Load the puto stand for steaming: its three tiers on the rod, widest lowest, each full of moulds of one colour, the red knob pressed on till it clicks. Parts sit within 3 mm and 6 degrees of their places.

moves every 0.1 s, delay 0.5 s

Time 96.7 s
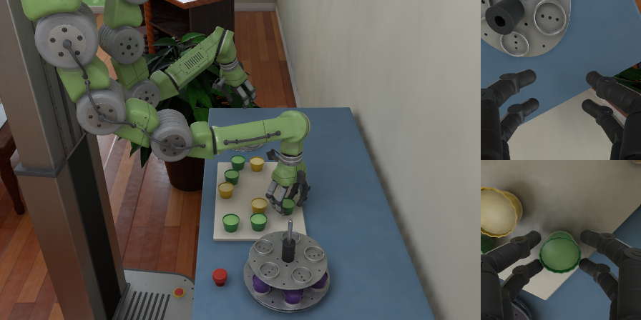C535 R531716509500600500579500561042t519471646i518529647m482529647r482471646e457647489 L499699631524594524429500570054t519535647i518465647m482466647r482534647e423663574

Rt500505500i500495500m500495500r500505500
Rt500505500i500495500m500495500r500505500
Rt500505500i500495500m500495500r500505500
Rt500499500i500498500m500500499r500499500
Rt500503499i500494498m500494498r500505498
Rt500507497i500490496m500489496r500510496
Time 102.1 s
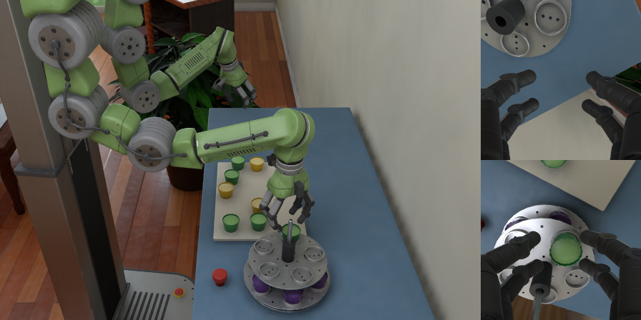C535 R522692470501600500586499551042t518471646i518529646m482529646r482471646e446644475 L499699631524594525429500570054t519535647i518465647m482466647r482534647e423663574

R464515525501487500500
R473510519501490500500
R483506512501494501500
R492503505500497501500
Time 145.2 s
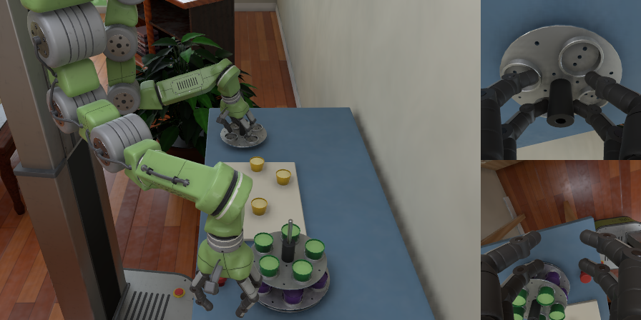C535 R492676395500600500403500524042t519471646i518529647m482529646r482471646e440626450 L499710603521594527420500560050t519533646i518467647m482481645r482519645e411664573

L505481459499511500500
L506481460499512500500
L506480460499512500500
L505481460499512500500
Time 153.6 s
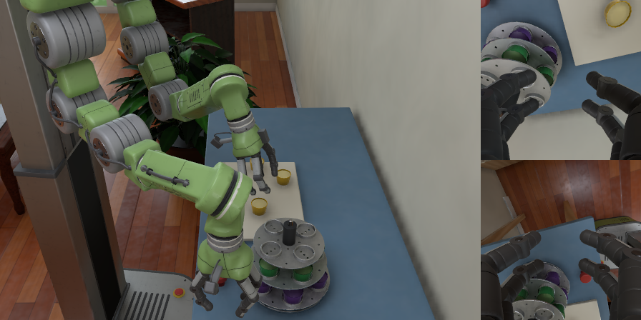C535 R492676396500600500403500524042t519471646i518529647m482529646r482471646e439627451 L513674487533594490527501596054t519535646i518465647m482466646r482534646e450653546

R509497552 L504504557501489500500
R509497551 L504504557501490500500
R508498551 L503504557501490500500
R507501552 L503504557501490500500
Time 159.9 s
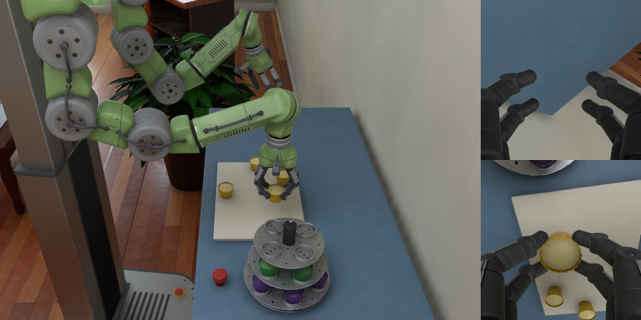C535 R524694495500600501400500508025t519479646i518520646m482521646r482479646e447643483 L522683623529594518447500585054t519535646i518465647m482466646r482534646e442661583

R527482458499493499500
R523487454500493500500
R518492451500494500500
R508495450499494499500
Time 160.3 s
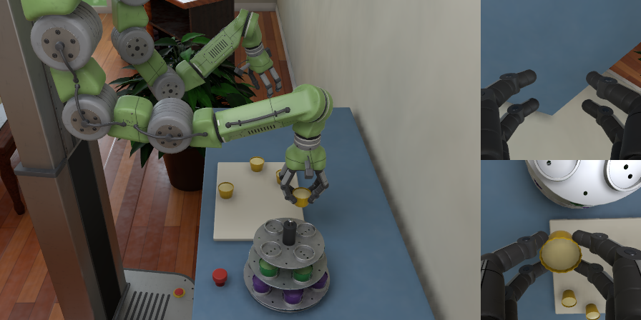C535 R539683478500600501400500497025t518479646i518520646m482521646r482479646e463631477 L522683623529594518447500585054t519535646i518465647m482466646r482534646e442661583

R495498451499493499500
R478499460500493499500t500506498i500490497m500491497r500510497
R462499475500494499500t500504499i500492498m500493498r500508498
R459501488499495499500t500505499
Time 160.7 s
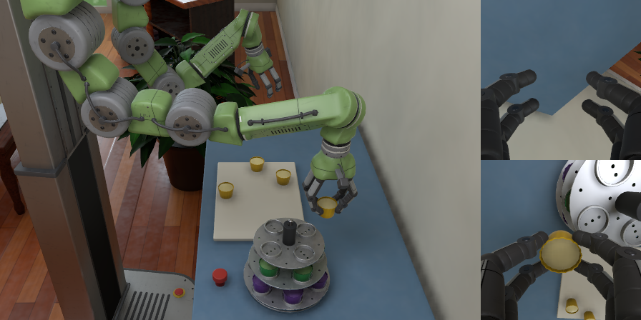C535 R549677460499600501401499487025t518479646i518520646m482521646r482479646e472624471 L522684623529594518447500585054t519535646i518465647m482466646r482534646e442661583

R469504495499496500500t500506498i500490497m500491497r500510497
R483504499500498501500t500507498i500488497m500490497r500512496
R494502501t500506498i500490497m500491497r500510496
R499501500t499505499i500492498m500493498r500508497
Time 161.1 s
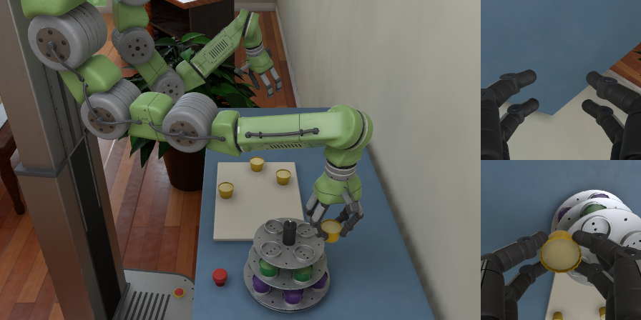C535 R545677441500600501403500478025t519479646i518520646m482521646r482479646e472622462 L522683623529594518448500585054t519535646i518465647m482466646r482534646e441661583

hold
hold
hold
hold
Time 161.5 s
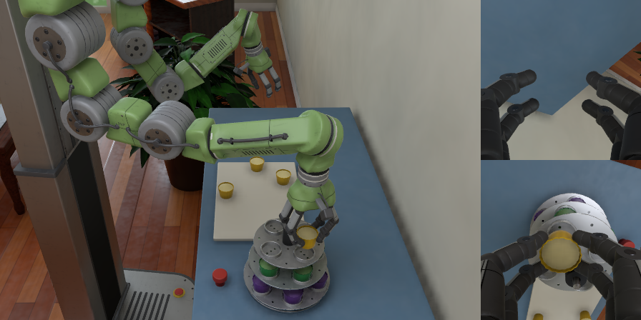C535 R534678439500600500404500473025t519479646i518520646m482521646r482479646e461627462 L521683623529594518447500585054t519535646i518465647m482466646r482534646e442661583

R498499501
R498499501
hold
hold
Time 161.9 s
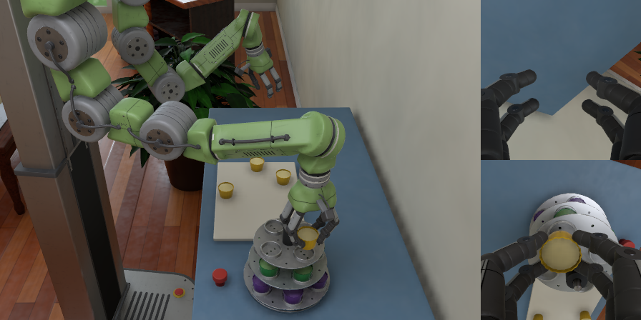C535 R534678439500600500404500473025t518479646i518520646m482521646r482479646e461627462 L522683623529594518447500585054t519535646i518465647m482466646r482534646e442661583

hold
R498506500
R497514500
R497516500
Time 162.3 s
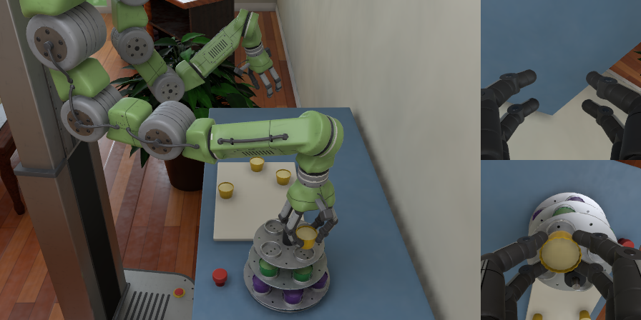C535 R534678439500600500404500473025t518479646i518520646m482521646r482479646e461627462 L522683623529594518447500585054t519535646i518465647m482466646r482534646e442661583

R499513500
R499511500
R499508500
R498505501
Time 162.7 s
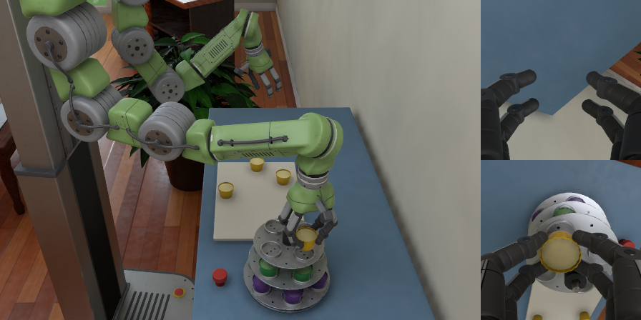C535 R533681439500600500404500473025t518479646i518520646m482521646r482479646e460629463 L522683623529594518447500585054t519535646i518465647m482466646r482534646e442661583

Rt500507498i500490497m500491497r500510497
Rt500508497i500489496m500490497r500511497
Ri500488496m500489497r500512497
Rt500506498i500491497m500492498r500509498
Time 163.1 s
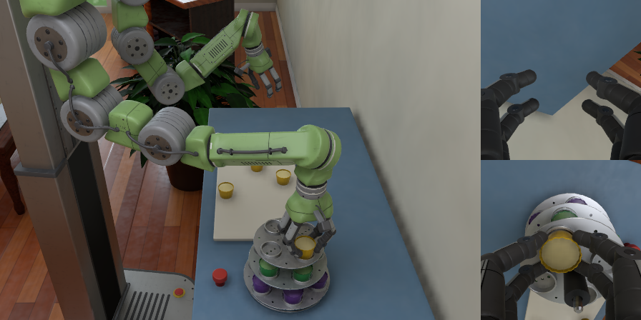C535 R533687439500600500404500473025t518479646i518520646m482521646r482479646e460631463 L522683623529594518447500585054t519535646i518465647m482466646r482534646e442661583

Rt500502499i500497499m500497499r500503499
Rt500499500i500501500m500501500r500499500
Rt500498500i500501500m500502500r500498500
Rt500498500i500502500m500502500r500498500
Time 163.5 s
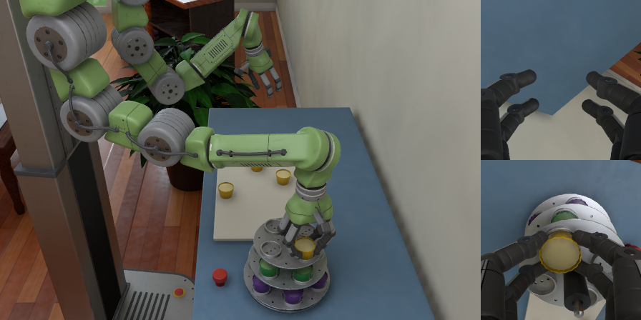C535 R533687439500600500404500473025t519479646i518520646m482520646r482479646e460631463 L522683623529594518447500585054t519535646i518465647m482466646r482534646e442661583

Rt500498500i500503500m500503500r500498500
Rt499494500i500507500m500506500r500494500
Rt499494500i500507500r500495500
Ri500505500m500505500
hold
R499497500
R499487500500502500500
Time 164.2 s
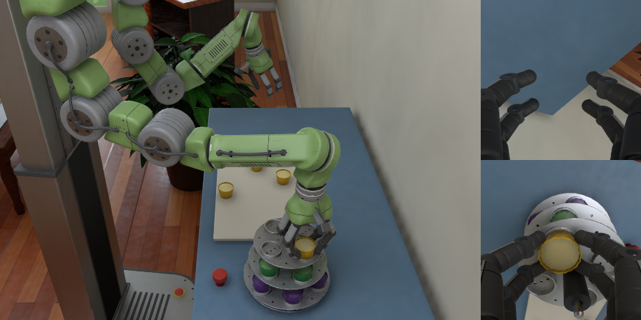C535 R533687439500600500404500473032t519476646i518524646m482523646r482476646e460631463 L522683623529594518447500585054t519535646i518465647m482466646r482534646e442661583

R499474500500504500500t500501500
R496462505500510500500
R491459514500515500500
R484473529500518500500
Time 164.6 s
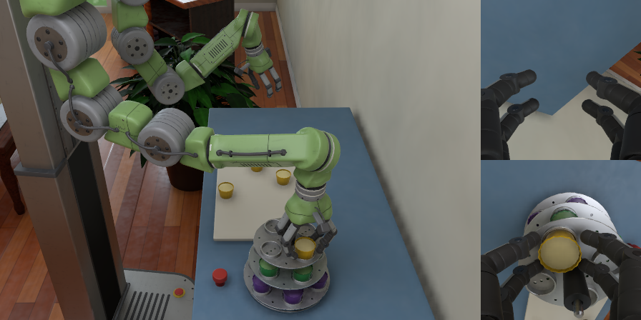C535 R533687440500600500404500473043t518470646i518529646m482529646r482471646e460631463 L522683623529594518447500585054t519535646i518465647m482466646r482534646e442661583

R477491542500518500500
R473503549500518501500
R473507550501518501500
R474512549501518501500
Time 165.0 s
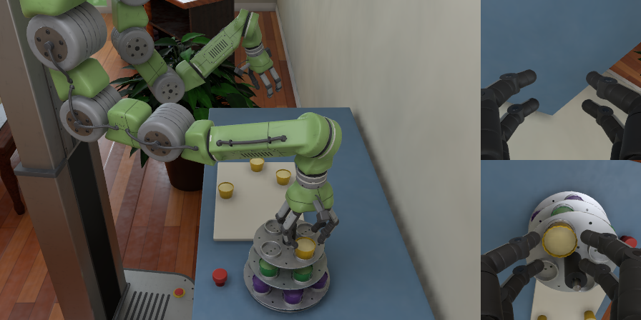C535 R532675441500600500401500484042t518471646i518529646m482529646r482471646e459626464 L522683623529594518447500585054t519535646i518465647m482466646r482534646e442661583

R475517548501518501500
R475521546501518501500
R475523544501518501500
R476525544501518501500
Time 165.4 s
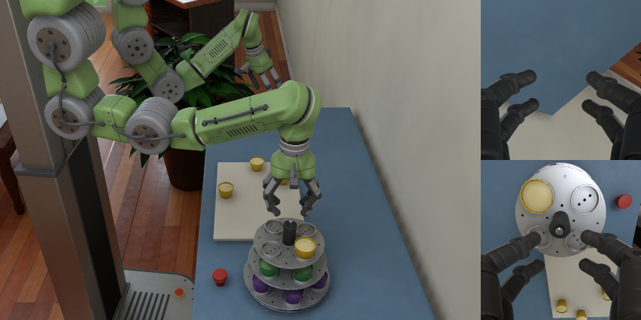C535 R523671459501600499401501511042t518471646i518529646m482529646r482471646e448631473 L521683623529594518447500585054t519535646i518465647m482466646r482534646e442661583

R476526544501518500500e481519508 Le500499500
R476526543501518500500
R476526543501518500500
R477525543501518500500
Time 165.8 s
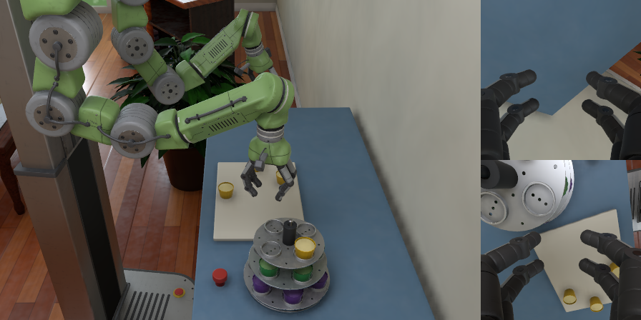C535 R514677477501600500406501534042t518471646i518529646m482529646r482471646e440637477 L522683623529594518447500585054t519535646i518465647m482466646r482534646e442661583

R477525543501519501500
R477524543501518501500
R478521542501517500500
R481515534501514500500
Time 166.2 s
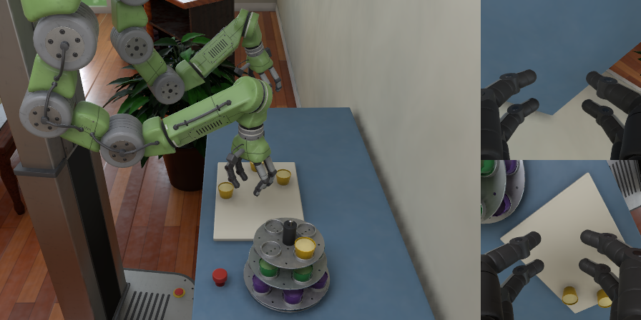C535 R502690499500600500421501561042t518471646i518529646m482529646r482471646e429648481 L522683623529594518447500585054t519535646i518465647m482466646r482534646e442661583

R486510524501510500500
R493504512
hold
R499499499
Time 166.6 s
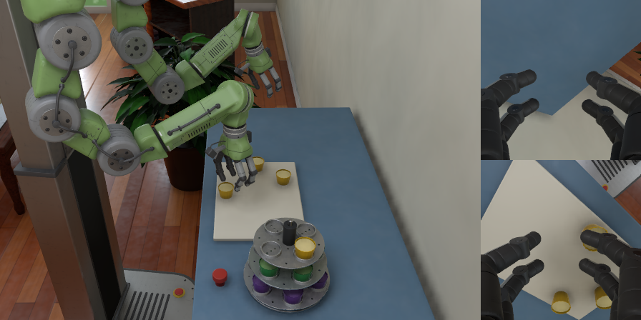C535 R494700516500600499437500578042t518471646i518529646m482529646r482471646e426654483 L522683623529594518447500585054t519535646i518465647m482466646r482534646e442661583

hold
hold
hold
R500500499
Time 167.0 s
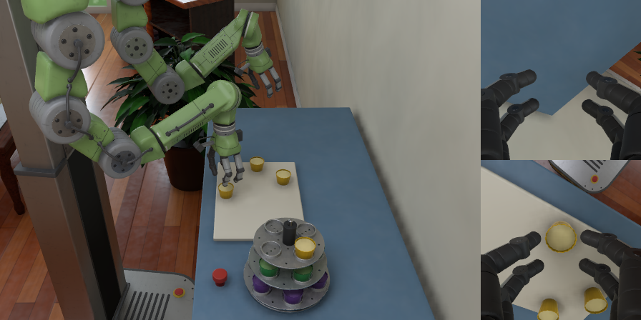C535 R488705527500600500450500587042t518471646i518529646m482529646r482471646e425656485 L522683623529594518447500585054t519535646i518465647m482466646r482534646e442661583

R501500498
hold
hold
hold
R499507500
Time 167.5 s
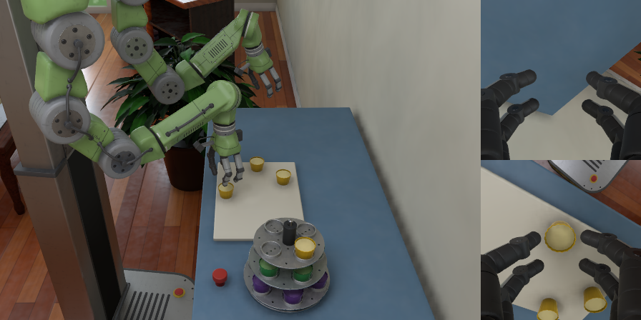C535 R488705527500600500450500586042t518471646i518529646m482529646r482471646e425656485 L522683623529594518447500585054t519535646i518465647m482466646r482534646e442661583

R498515500
R498518499
R499519499
R499518499
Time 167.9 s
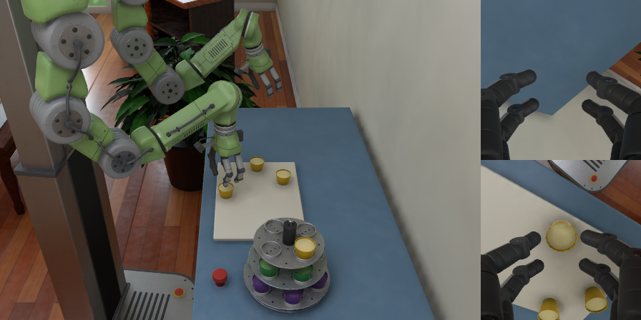C535 R488705527500600500450500586042t518471646i518529646m482529646r482471646e425656485 L522683623529594518447500585054t519535646i518465647m482466646r482534646e442661583

R499514499
R499507499
hold
R499499500
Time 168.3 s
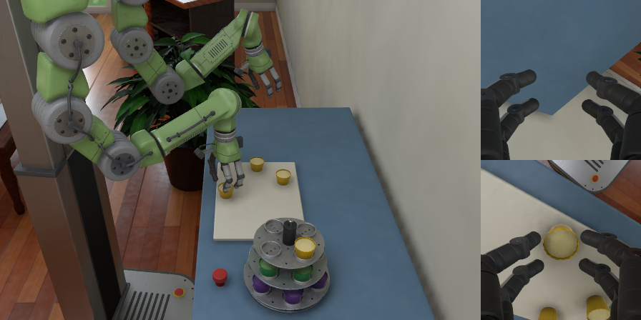C535 R488711527500600500450500586042t518471646i518529646m482529646r482471646e425658484 L522683623529594518447500585054t519535646i518465647m482466646r482534646e442661583

hold
Rt500502500i500498500m500498500r500502500
R499500499t500504500i500495500m500496500r500504500
hold
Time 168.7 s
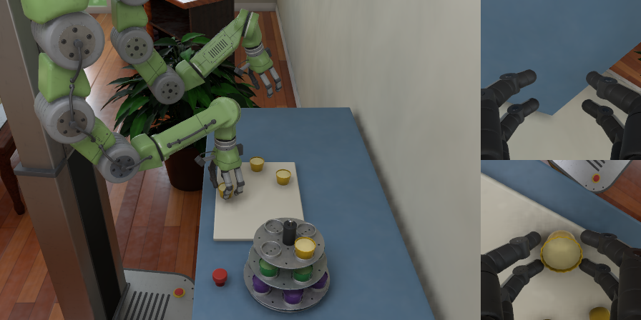C535 R488716527500600500450500586042t518471646i518529646m482529646r482471646e424659484 L522683623529594518447500585054t519535646i518465647m482466646r482534646e442661583

Rt500504500i500495500m500496500r500504500
Rt500504500i500496500m500496500r500504500
Ri500496500r500504500
Rt500504500i500495500m500497500r500504500
Rt500499500i500501500m500496500r500504500
Rt501500500i500499499m500500501r500501500
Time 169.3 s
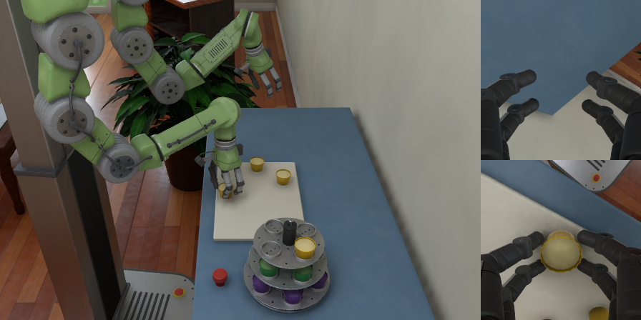C535 R488716527500600500450500586034t518475646i518525646m482526646r482475646e424659484 L522683623529594518447500585054t519535646i518465647m482466646r482534646e442661583

Rt500503499i500494498m500495499r500505499
Rt500507498i500489497m500491497r500509497
hold
R499498499500501500500m500493498
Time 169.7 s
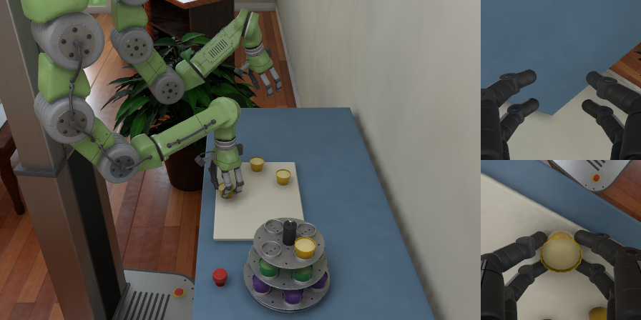C535 R488716527500600500450500586030t518477646i518523647m482523646r482478647e424659484 L522683623529594518447500585054t519535646i518465647m482466646r482534646e442661583

R499489499
R500479499500503500500
R501469495500508500500
R504463488500514500500
R510467475500517500500
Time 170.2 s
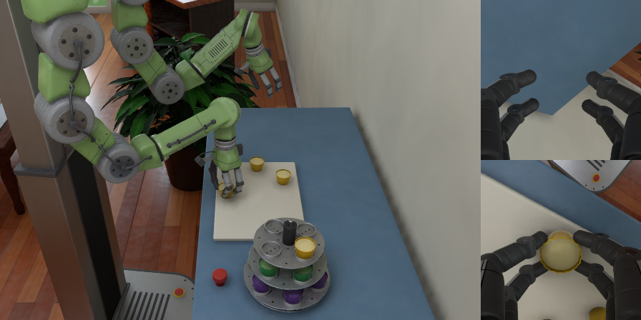C535 R488716527500600500450500586026t518478646i518521646m482521646r482479646e424659484 L522683623529594518447500585054t519535646i518465647m482466646r482534646e442661583

R515476464500517500500t500507498i500489497m500491497r500510497
R517482459500517500500t500508498i500488496m500490497r500512496
R518483458499518500500i500487496m500489497
R518483458499518500500
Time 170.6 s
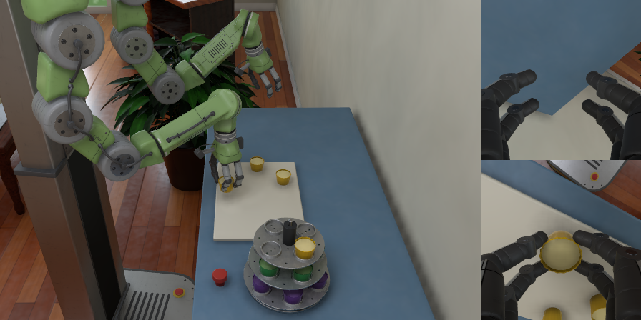C535 R489706525500600500458500591026t518479646i518521646m482521646r482479646e425657484 L522684623529594518447500585054t519535646i518465647m482466646r482534646e442661583

R517482458499517500500
R517482459499518500500m500490497e512483495 Le500501500
R517482459499518500500t500507498i500489497m500491498r500511497e512480494 Le501502500
R517482459500517500500t500508497i500488496m500490497r500512496e514480493 Le501502500
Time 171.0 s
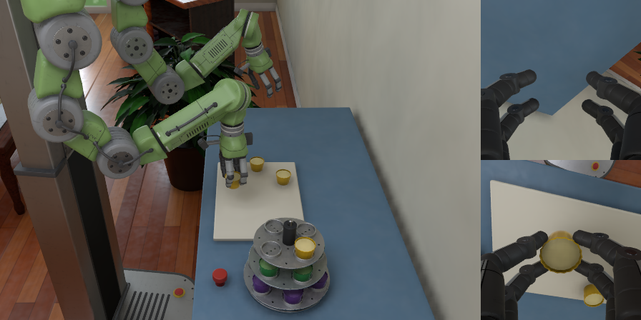C535 R496696510501600501483499598026t518479646i518521646m482521646r482479646e427654482 L522683623529594518447500585054t519535646i518465647m482466646r482534646e442661583

R517483459500517500500e516481493 Le501502500
R518482459499517500500t500506498i500489497m500492497r500510497e517481492 Le501502500
R517482459499517500500t500505499i500490497m500493498r500508498
R517482460499517499500t500506498i500489496m500492497r500510497
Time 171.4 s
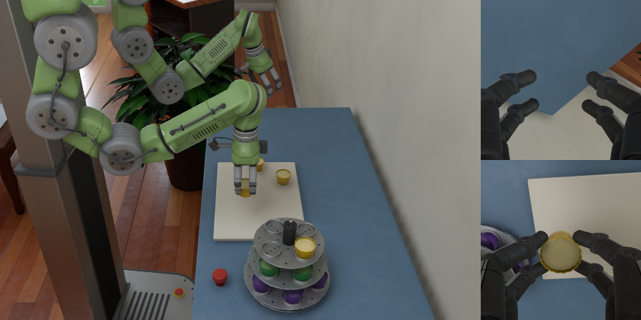C535 R503689494500600501506499600026t518479646i518521646m482521646r482479646e430650480 L522684623529594518448500585054t519535646i518465647m482466646r482534646e442661583

R516485463499516499500t500505498i500491497m500494498r500508498
R510496473499510500500
R505506485500504500500
R501507495500502499500
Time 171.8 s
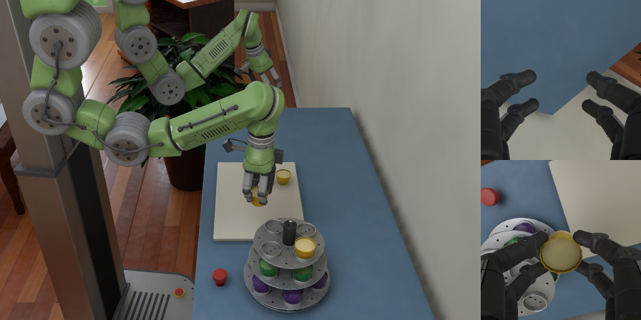C535 R512680474500600501535499594026t519479646i518521646m482521646r482479646e440639476 L522683623529594518447500585054t519535646i518465647m482466646r482534646e442662583

Re499495500 Le499496500
hold
hold
hold
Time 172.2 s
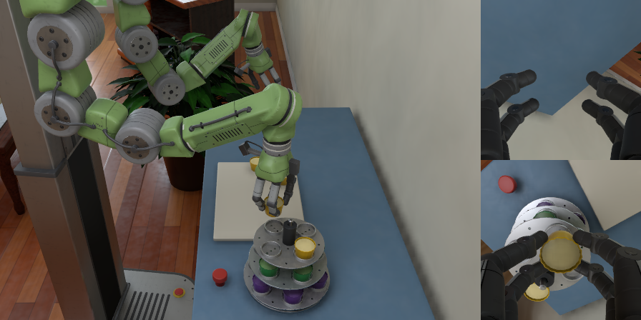C535 R518677460499600500552500585026t519479646i518521646m482521646r482479646e446638472 L522683623529594518447500585054t519535646i518465647m482466646r482534646e442662583

R500507499e501501500
R501514499e501505500
R500515499e500506500
R499512500
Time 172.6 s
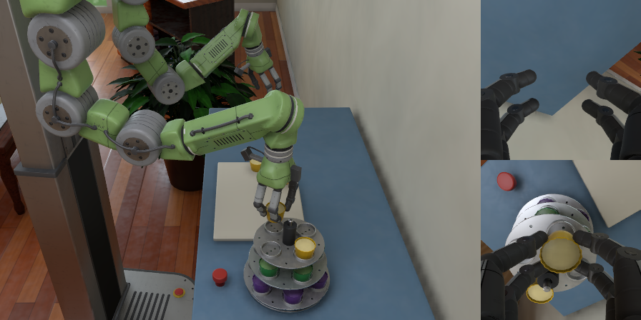C535 R518678460500600500554500584026t519479646i518521646m482521646r482479646e445638472 L522683623529594518448500585054t519535646i518465647m482466646r482534646e442661583

R499510500
R499508500
R499504499
hold
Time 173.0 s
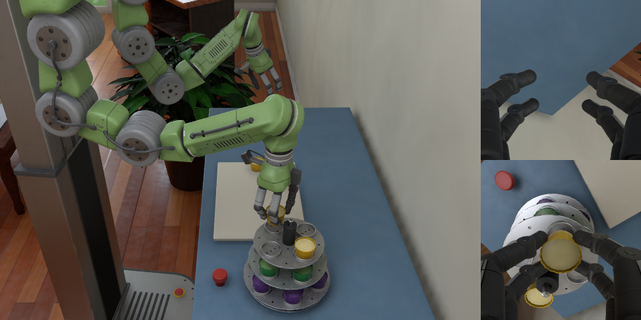C535 R519682460500600500554500584026t519479646i518521646m482521646r482479646e445639472 L522683623529594518448500585054t519535646i518465647m482466646r482534646e442661583

hold
Rt500504499i500493498m500495499r500506498
Rt500501500i500498500m500498500r500502500
Rt500499500i500501500m500501500r500499500
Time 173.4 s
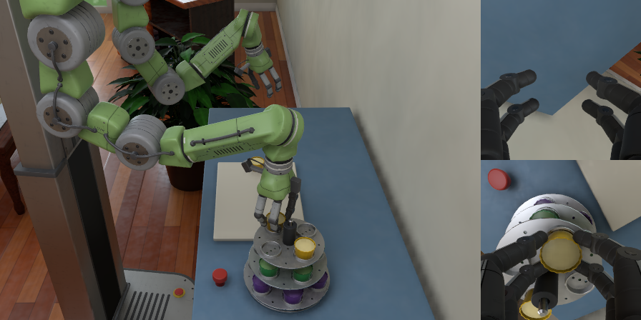C535 R519687460500600500554500584026t519479646i518521646m482521646r482479646e444641472 L521683623529594518447500585054t519535646i518465647m482466646r482534646e442661583

Rt500499500i500501500m500501500
Rt500498500i500502500m500502500r500498500
R499500500t500497500i500502500m500502500r500497500
Rt500495500i500505500m500505500r500494500
Rt500495500i500505500m500505500r500494500
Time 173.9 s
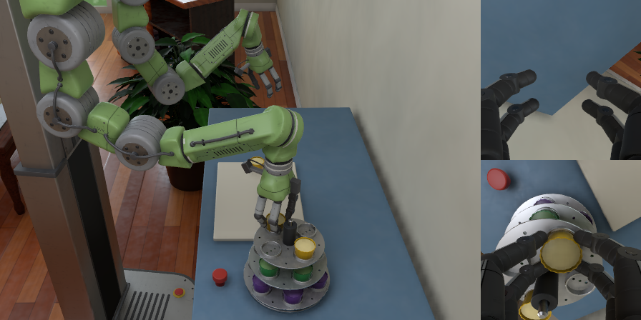C535 R519687460500600500553500584029t519478646i518523646m482523646r482478646e444641472 L522683623529594518447500585054t519535646i518465647m482466646r482534646e442661583

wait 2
R499497500m500501500
R499488500
R499478501t500499500
R500471509
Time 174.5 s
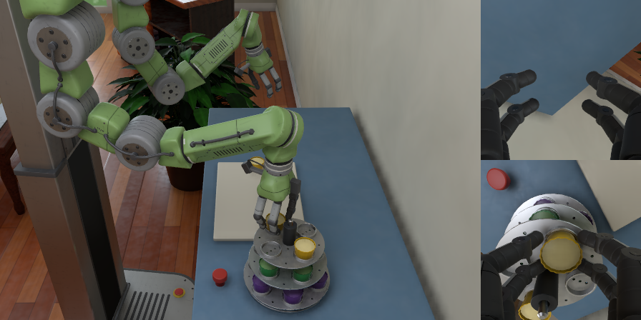C535 R519687460500600500554500584038t519473646i518527646m482527646r482473646e444641472 L522683623529594518447500585054t519535646i518465647m482466646r482534646e442661583

R501472519
R503489533
R506509543
R507518547
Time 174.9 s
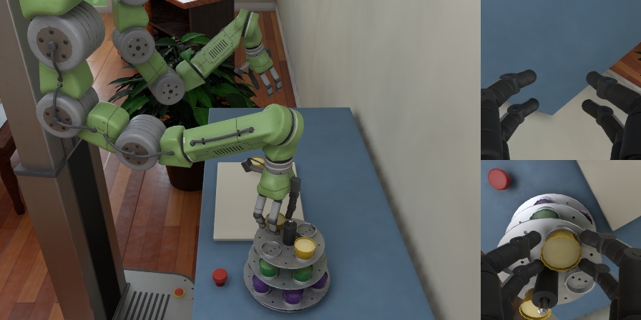C535 R519683460501600500554499584041t519471646i518529646m482529646r482471646e445639472 L522683623529594518447500585054t519535646i518465647m482466646r482534646e442661583

R507519547
R506519548
R506519548
R506518547
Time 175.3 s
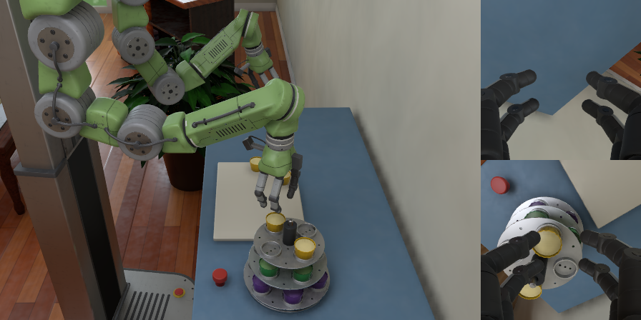C535 R520676471500600500554500584042t519471646i518529646m482529646r482471646e447637476 L521683623529594518447500585054t519535646i518465647m482466646r482534646e442661583

R506519547
R506519547
R506519547
R506519547
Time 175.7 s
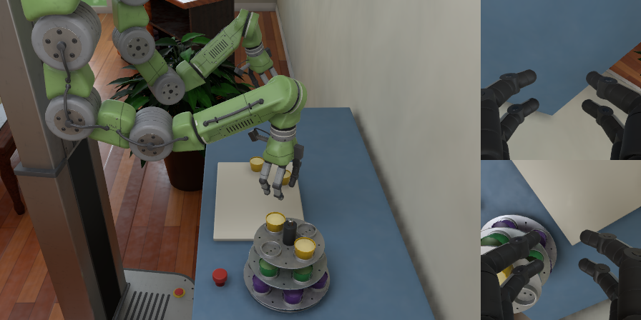C535 R524685492500600500554500584042t519471646i518529646m482529646r482471646e450642483 L522683623529594518447500585054t519535646i518465647m482466646r482534646e442661583

R506518547
R506517546
R506516544
R505512535
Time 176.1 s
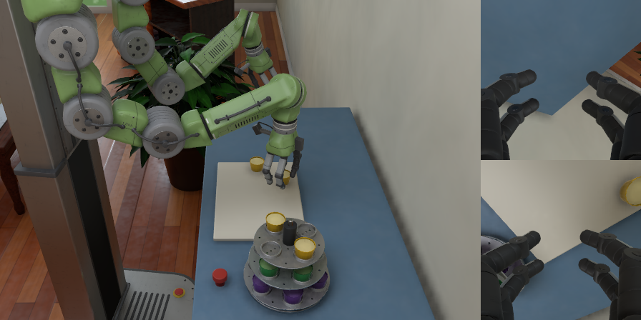C535 R526692510500600499553501584042t519471646i518529646m482529646r482471646e454644489 L522683623529594518447500585054t519535646i518465647m482466646r482534646e442661583

R503507524501499500500
R501503512
R500500503501500499500
hold
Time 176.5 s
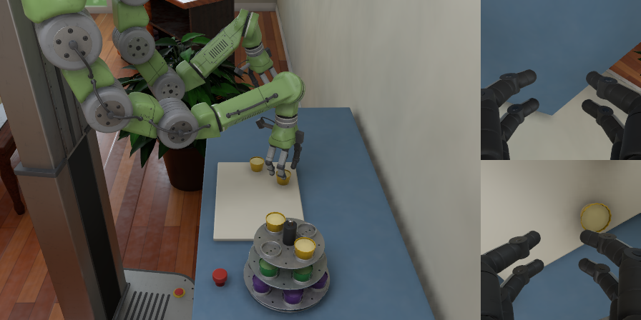C535 R529701531500600499554501584042t519471646i518529646m482529646r482471646e459643499 L522684623529594518447500585054t519535646i518465647m482466646r482534646e442661583

hold
hold
R499499499
R499503499
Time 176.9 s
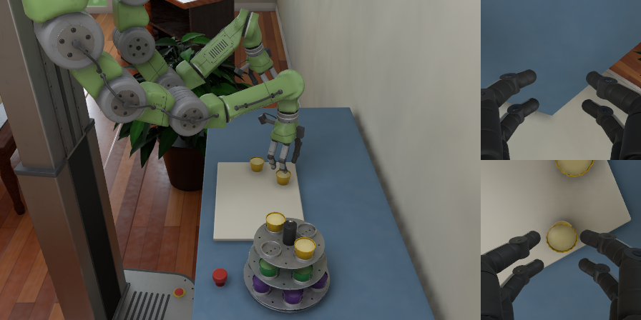C535 R531705543499600499553501585042t519471646i518529646m482529646r482471646e464640505 L522684623529594518447500585054t519535646i518465647m482466646r482534646e442661583

R499510499
R499516499
R499519499
R499518499
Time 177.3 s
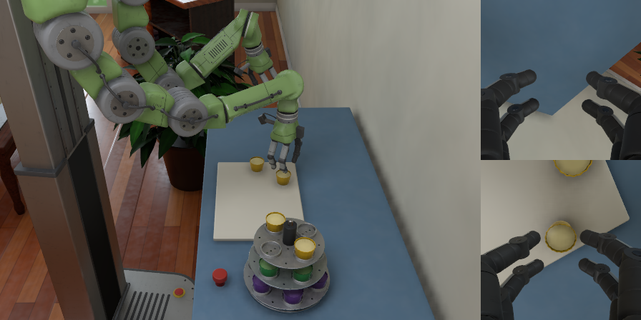C535 R531705543500600500553500585042t519471646i518529646m482529646r482471646e463640505 L522683623529594518447500585054t519535646i518465647m482466646r482534646e442661583

R499515499
R499510499
hold
hold
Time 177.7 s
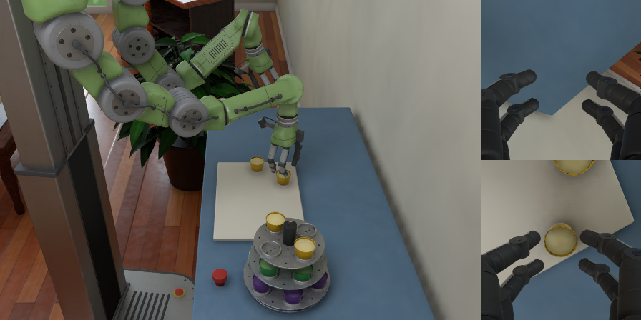C535 R531710543500600500553500585042t519471646i518529646m482529646r482471646e464641505 L522683623529594518447500585054t519535646i518465647m482466646r482534646e442661583

hold
hold
Rt500502500i500497500m500498500r500502500
Rt500504500i500495500m500495500r500505500
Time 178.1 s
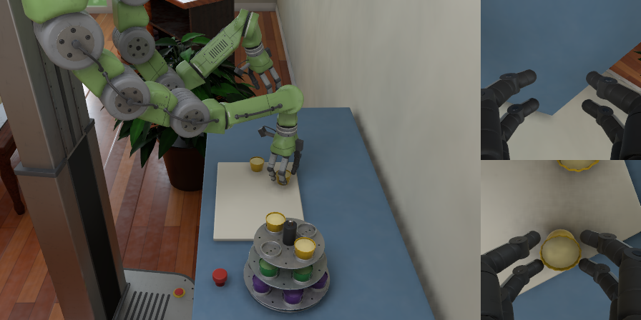C535 R531716543500600500553500585042t519471646i518529646m482529646r482471646e464641505 L522684623529594518447500585054t519535646i518465647m482466646r482534646e442661583

hold
Rt500504500i500495500m500496500r500505500
Rt500504500i500495500m500496500r500505500
Ri500495500m500496500
Rt500504500i500499500m500496500r500505500
Rt500499500i500501500m500499500r500499500
